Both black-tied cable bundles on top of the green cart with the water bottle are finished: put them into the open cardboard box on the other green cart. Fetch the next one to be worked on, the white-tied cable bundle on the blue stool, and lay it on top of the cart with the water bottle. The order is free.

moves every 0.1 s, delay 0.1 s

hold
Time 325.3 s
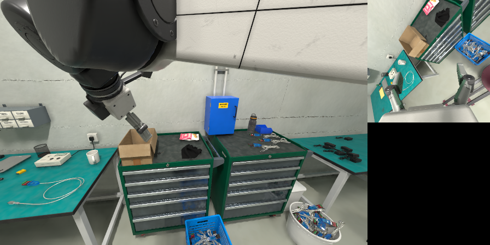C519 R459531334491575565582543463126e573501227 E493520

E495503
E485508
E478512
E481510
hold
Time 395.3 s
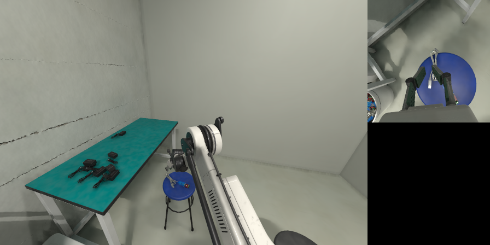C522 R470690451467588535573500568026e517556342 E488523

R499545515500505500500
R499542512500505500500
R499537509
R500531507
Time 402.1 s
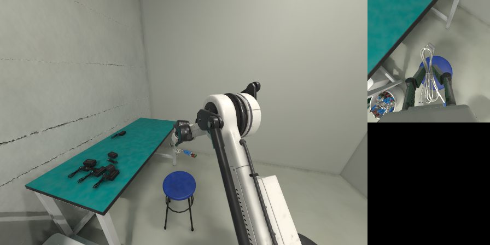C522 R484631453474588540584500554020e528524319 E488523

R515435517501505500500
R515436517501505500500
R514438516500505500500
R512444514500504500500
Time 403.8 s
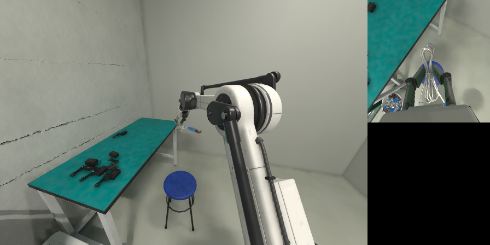C522 R493590464478588543589500545020e533518313 E488523

B494504534
B492504543
B491505550
B490507557
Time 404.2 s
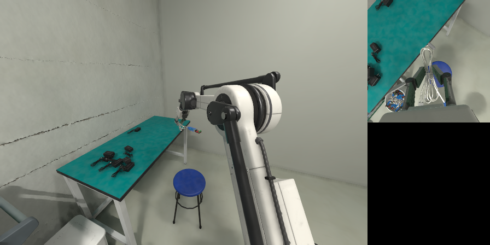C522 R493590464478588543589500545020e534518313 E488523

B489508563
B488509569
B487511574
B487512579
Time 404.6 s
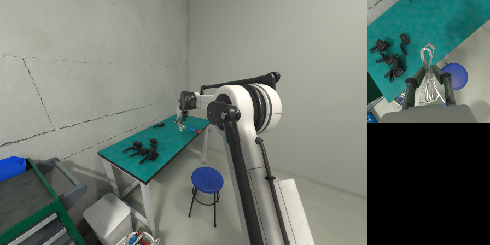C522 R493590464479588543589500545020e535518314 E488523

B487514582
B488515584
B488516584
B489516585
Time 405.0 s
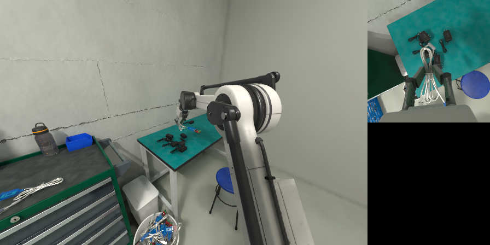C522 R493590464479588543589500545020e535518314 E488523

B491517585
B492517584
B493517581
B495517577
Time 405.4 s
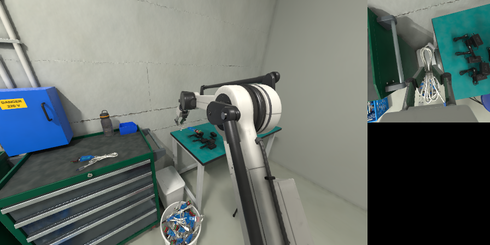C522 R493590464479588543589500545020e535518314 E488523

B496516573
B496514568
B498513562
B499512555
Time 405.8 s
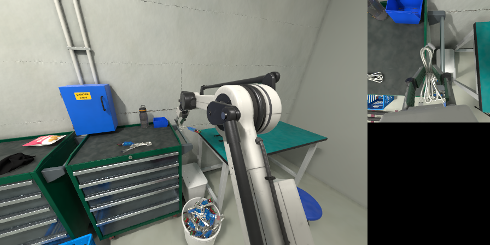C522 R493590464479588543589500545020e535518313 E488523

B499510548
B500508541
B501506532
B500505523
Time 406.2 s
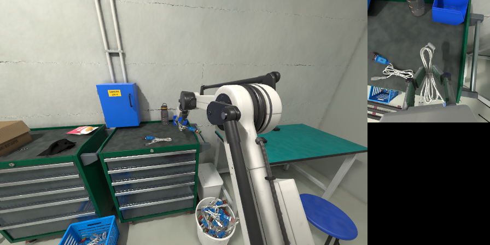C522 R493590464479588543589500545020e534518313 E488523

B500503515
hold
hold
hold
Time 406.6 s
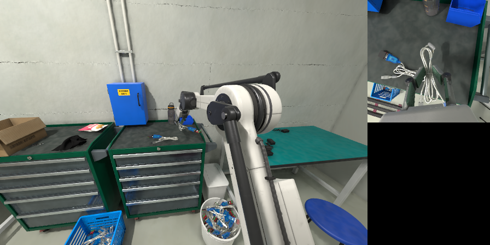C522 R493590464479588543589500545020e532518313 E488523

hold
hold
hold
R498503509
R496506519
